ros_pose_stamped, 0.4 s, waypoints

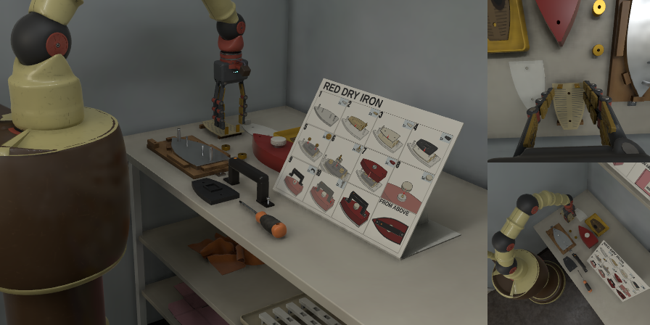R 645 61 56, 0 0 -100, -99 16 0, 64. Base. Camera -667 -1412 701, 63 68 -37, 74 -68 1
pose: {position: {x: 0.6449, y: 0.0608, z: 0.0561}, orientation: {x: 0.648, y: -0.762, z: 0.001, w: 0.002}}
gripper: {position: 0.0645}
base: {forward: 0.0000, left: 0.0000, turn_left: 0.000}

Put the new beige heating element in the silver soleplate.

pose: {position: {x: 0.6455, y: 0.0613, z: 0.0384}, orientation: {x: 0.648, y: -0.761, z: 0.001, w: 0.000}}
base: {forward: -0.0001, left: 0.0000, turn_left: 0.000}
